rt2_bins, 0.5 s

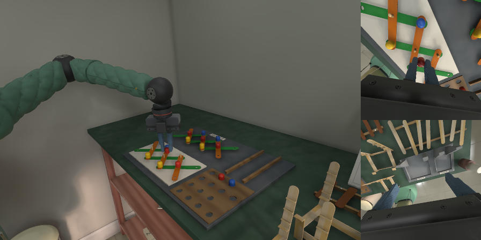R 678 -510 255, 0 0 -100, 0 -100 0, 110. L 631 192 67, 0 0 -100, 75 -66 0, 17. Base. Camera 309 -445 422, 49 80 -34, 83 -54 -9

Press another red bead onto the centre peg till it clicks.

0 128 127 128 128 128 128 0 126 143 121 128 128 128 254 128 128 128
